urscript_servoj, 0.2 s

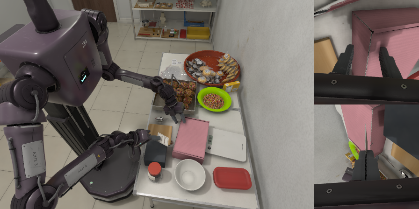R joints 25 51 -89 114 28 -29 -32, 412 -39 156, 70 48 -53, -58 -4 -81, 0. L joints -5 6 -4 93 -29 -55 -62, 504 145 74, 44 -23 -87, 88 -4 46, 42. Torso joints 793. Base. Camera 539 -483 971, -17 62 -77, 97 23 -3
servoj([0.4309, 0.8818, -1.5577, 1.9971, 0.4862, -0.5068, -0.5560]) # right
rq_move(254) # right
servoj([-0.0869, 0.0979, -0.0694, 1.6212, -0.5023, -0.9665, -1.0747]) # left
rq_move(158) # left
set_torso([0.793])
set_base([0.000, 0.000, 0.0000])

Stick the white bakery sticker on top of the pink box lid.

servoj([0.5106, 0.7461, -1.5052, 1.8879, 0.3643, -0.6033, -0.4407]) # right
rq_move(255) # right
servoj([-0.0841, 0.0957, -0.0674, 1.6150, -0.5070, -0.9703, -1.0734]) # left
